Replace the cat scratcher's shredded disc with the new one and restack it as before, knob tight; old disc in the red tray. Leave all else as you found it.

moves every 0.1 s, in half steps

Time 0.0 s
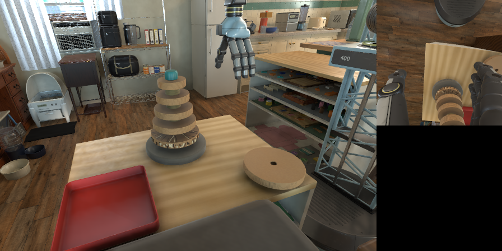C528 R538546457500600500541500409152t500408676i530590678m500590678r470590678e621399480

hold
B505500500
B518500500
B534500500
B548500500
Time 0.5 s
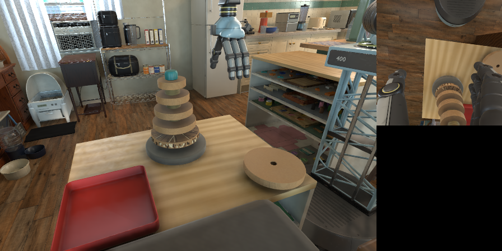C528 R530546453499600500541500409152t500408676i530590678m500590678r470590678e615399478

B554500500
B553500500
B543500500
B528500500
hold
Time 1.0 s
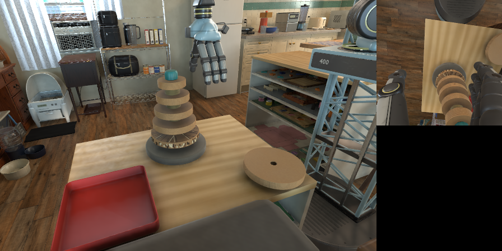C528 R510546445500600500541500409152t500408676i530590678m500590678r470590678e594399468

hold
hold
hold
hold
hold
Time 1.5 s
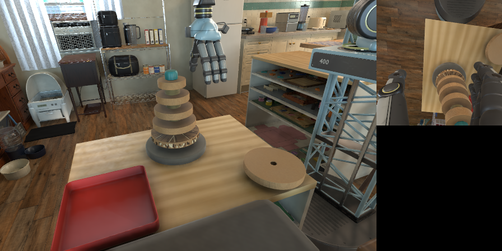C528 R511546445500600500541500409152t500408676i530590678m500590678r470590678e594399468

hold
Ri500504498r500504498
Ri500515493r500515493
Ri500524487r500524487
Ri500528483r500528483
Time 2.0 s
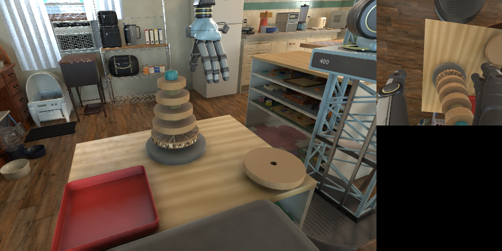C528 R511546445500600500541500409152t500408676i530608670m500590678r470608670e594399468

Ri500521485r500521485
hold
hold
Ri500502498r500502498
R500498500500502500500t500501500m500499500
R500482500500518500500t500504500m500496500
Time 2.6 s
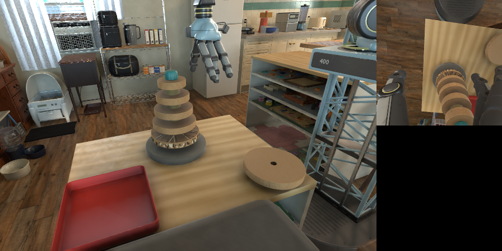C528 R511546445500600500541500409152t500408676i530624657m500590678r470624657e594399468

R500460500500542500500t500508500m500492500
R500440500500568500500t500510500m500491500
R501430498500588500500t500511499m500490499
R500422500500596500500t500509499m500490499
R500414500500598500500t500507500m500490500
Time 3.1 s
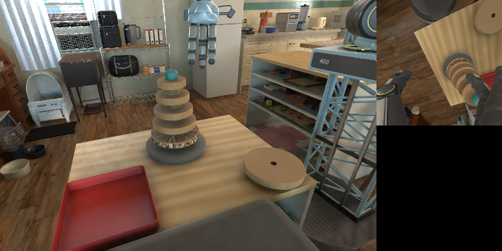C528 R511532445499600500482500402130t500421676i530625657m500575678r470625657e603393461

R500412500501598498500t500506500m500490500
R500416500501596498500t500506500m500489500
R499420498501594498500t500507500m500488500
R499422496500592500500t500508500m500488500
R492430491500588500500t500508500m500488500
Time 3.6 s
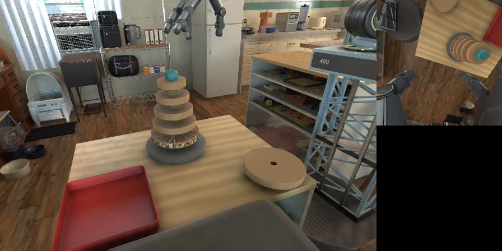C528 R511510444499600500415500448105t500430676i530625657m500559678r470625657e614388454

R486444485500586500500t500508500m500489500
R479460479501586498500t500509500m500490500
R475476472500584500500t500509499m500495500
R472490467500582500500t500510499m500496500
R469506462500582500500t500510500
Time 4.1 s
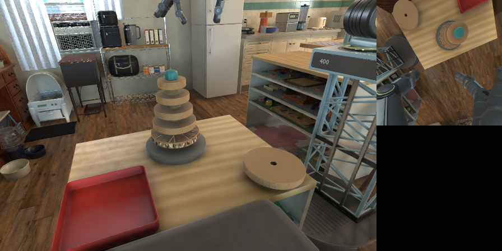C528 R506501439500600500402499520081t500442676i530625657m500547678r470625657e613388450

R464520458500580500500t500510500
R461530455500580500500t500501500m500496500
R460536453500580500500t500509499i500496504m500484497r500496504e452522478
R460538453500582500500t500502500i500501500m500500501r500501500
R460540453499584502500t500504500m500504500
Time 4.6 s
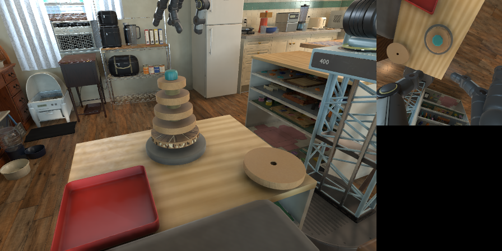C528 R496508428501600500439500579061t500452675i530624658m500537677r470624658e602394444

R460540453499586502500i500501499m500508501r500501499
R462538451499586502500
R463536456500588500500i500501499r500501499
R466532461500584500500
R470528468499572502500
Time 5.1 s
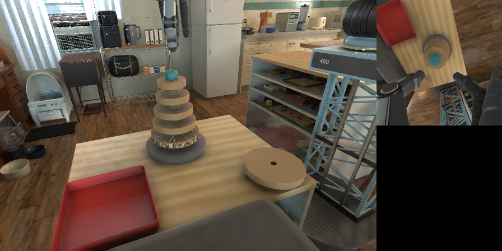C528 R487517416501600500510500599068t500453676i530623659m500544678r470623659e591401433

R479520477499552502500
R491510489499528502500
hold
hold
hold
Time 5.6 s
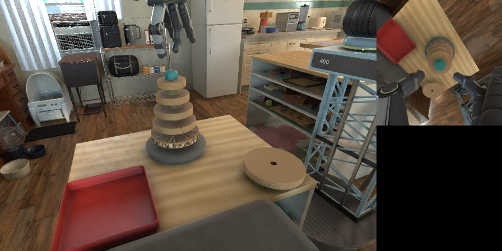C528 R484520413500600500534500594068t500453676i530623659m500544678r470623659e589403429

hold
R499524502t500501500m500499500
R499548504t500505500m500495500
R497566503
R497564503t500505500m500495500
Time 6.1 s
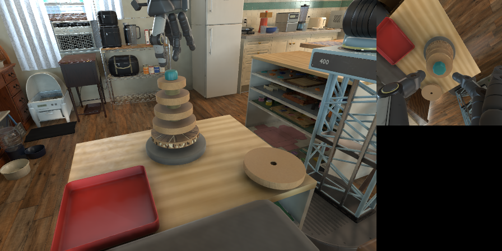C528 R484528413500600500534500594062t500456676i530623659m500541678r470623659e586405428

R499554502t500501500m500499500
R499538502t500507499i500500499m500489498r500500499
R500520500t500501500i500502498m500499500r500502498
R500508500t500504500i500502498m500495500r500502498
Rt500500501i500503497m500503501r500503497
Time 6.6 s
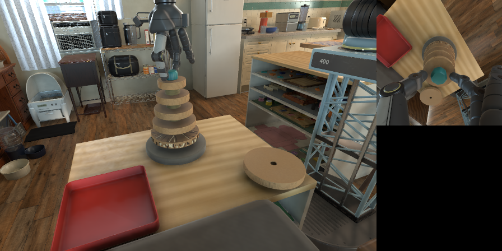C528 R483537414500600500534500594052t500460675i530621660m500536678r470621660e582408428

Ri500505496r500505496
hold
Ri500504496r500504496
Ri500501499r500501499
R500502500t500504500m500497500
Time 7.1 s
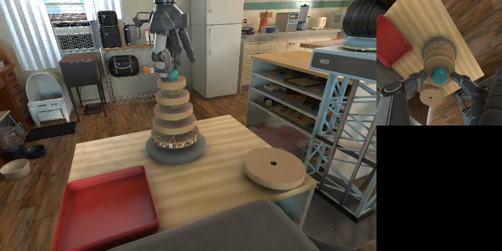C528 R483537414500600500534500594054t500460676i530625657m500537678r470625657e582408427

R504504499t500508500m500493500
R505504497t500511500m500490500
Rt500512499m500489500
Rt500503499m500496499
Rt500511497i500496503m500484495r500496503
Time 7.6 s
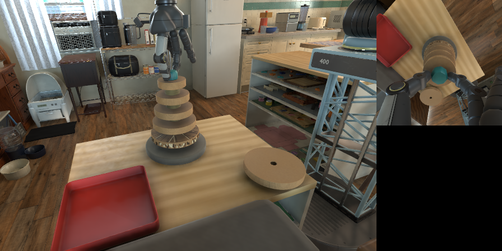C528 R484537413500600500534500594036t500469676i530625657m500529678r470625657e582408427

Rt500520492i500493506m500469487r500493506
Rt500527489i500493506m500460481r500493506
R500500500500480500500i500492506m500461482r500492506
R500498500500444500500t500527490i500492506m500460482r500492506e495498526
R501498502500416500500i500492506r500492506
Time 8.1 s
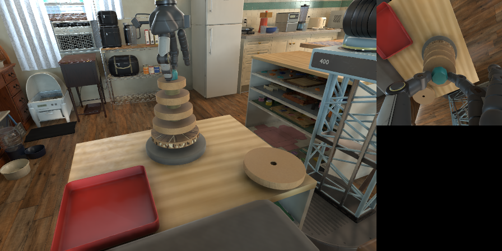C528 R484538413500600500510500599032t500472675i530613666m500527677r470613666e582408429

R501498502500406500500i500492505r500492505
R501498502500404500500i500492505r500492505
R500498500500402500500i500492505r500492505
R499498502500404500500i500492505r500492505
R501498502500404500500e492502541
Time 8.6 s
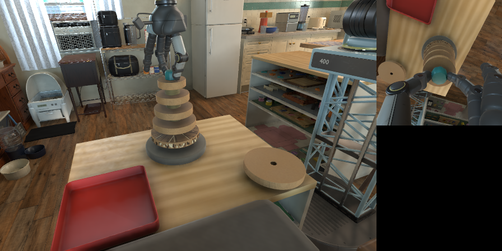C528 R484537413500600501433500574032t500471675i530601674m500527677r470601674e580408437

R501498502500404500500
R499498502498404499500
R499498502498404499500
R499498502500404500500
R499498502500404500500
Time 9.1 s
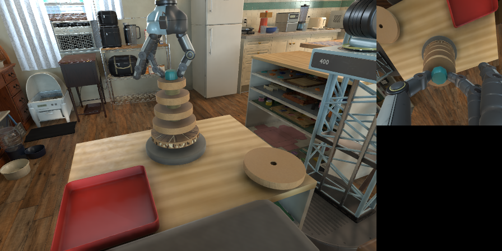C528 R484537413500600500400500499032t500471675i530599675m500527677r470599675e578409446

R499498502500404500500
R499498502500404500500e490508543
R499498502500404500500
R499498502500404500500
R499498502500404500500
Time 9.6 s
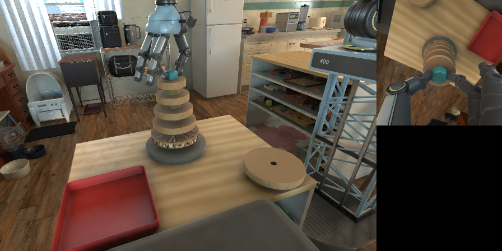C528 R484537413499600500435500424032t500471675i530599675m500527677r470599675e576411456

R499498502500404500500
R499498502501404498500
R499498502501406498500
R499498502500406500500
R499498502500404500500e485520544
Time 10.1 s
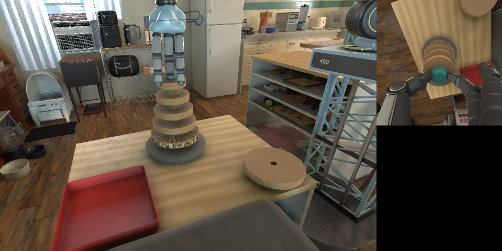C528 R484537413499600500512500401032t500472675i530599675m500527678r470599675e573414465

R499498502500404500500
R499498502501404498500
R500498500500404500500
R500500500500404500500
R500498500500404500500
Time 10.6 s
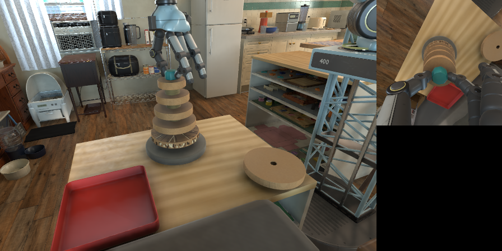C528 R484537413500600500582500443032t500472675i530599675m500527678r470599675e570419475

R500498500500404500500e484530539
R500498500500404500500
R502498501500404500500
R500498500500404500500
R502498501500404500500
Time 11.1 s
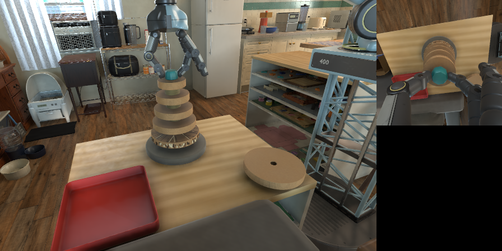C528 R484537413500600500597500524032t500472675i530599675m500527678r470599675e566426484

R502498501500404500500e485534537
R502498501500424500500
R502498501500460500500
hold
hold
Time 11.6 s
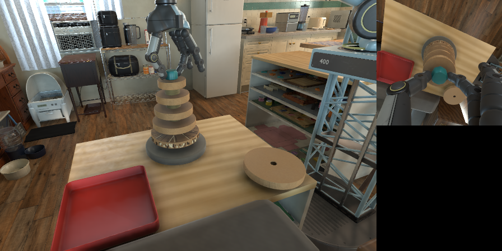C528 R484537413500600500578500562032t500472676i530599675m500527678r470599675e564432490

Rt500520493m500468487
Rt500507498m500489497
Rt500499500m500500501
R500498500500508500500m500501500
R500500500500540500500
R500500500500574500500t500500499m500501499
R502500501500594500500t500498499m500502499
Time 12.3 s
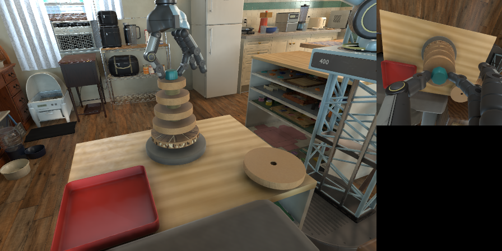C528 R484537413500600500591500541037t500469676i530599675m500529678r470599675e565429487

R500498500500598500500t500493500i500508495m500507500r500508495e514470467
R500500500500600500500t500490500i500514491m500509500r500514491
R500500500500598500500t500492500i500519487m500507500r500519487
R500498500502598501500t500496500i500515489m500503500r500515489
R500498500502598501500i500512491r500512491e513474464
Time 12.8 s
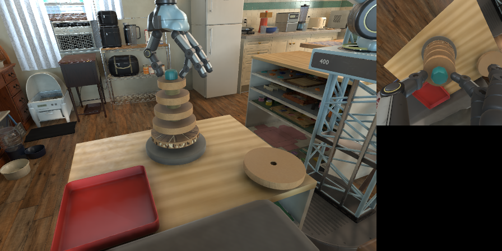C528 R484537413500600500590500457054t500460676i530617663m500538678r470617664e569421478

R500498500500598500500i500507494r500507494
R500500500500598500500i500504496r500504496
R500500500500598500500i500501499r500501499
R501500498502598501500i500505496r500505496
R500498500502598501500i500505496r500505496
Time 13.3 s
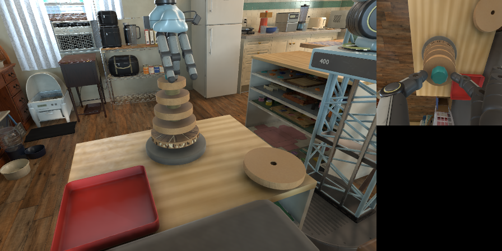C528 R484537413500600500526500403054t500460676i530622660m500538678r470622660e572415468

R502498501500598500500
R500500500500598500500e511486468
R501500502500598500500
R500500500502596501500
R501498498502596501500
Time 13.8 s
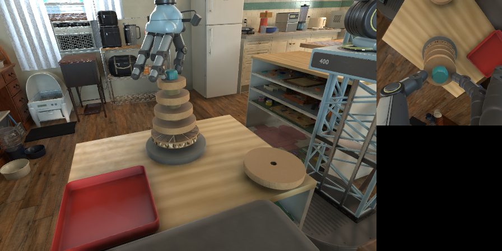C528 R484537414500600500443500418054t500460676i530623658m500538678r470623658e575411458

R501500498500598500500
R499500502499598502500
R501498502500598500500e511492470
R501498498502598501500
R500500500502598501500
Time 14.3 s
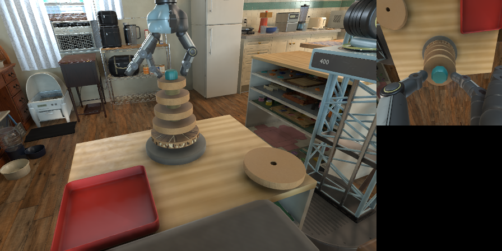C528 R484537414500600500401500490054t500460676i530623658m500538678r470623658e578409449

R500500500500598500500
R500500500500598500500
R500500500500598500500
R501500498502596501500
R501498498502596501500e508496471
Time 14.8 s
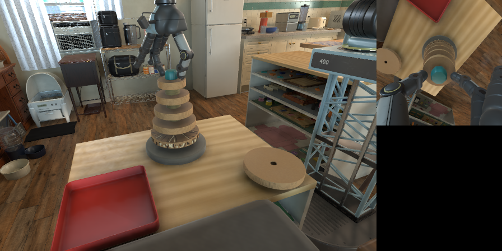C528 R484537413500600500427500569054t500460676i530623658m500538678r470623658e580408439

R500500500502598501500
R499502502500598500500
R500500500500598500500
R500498500500592500500
R500500500502560501500
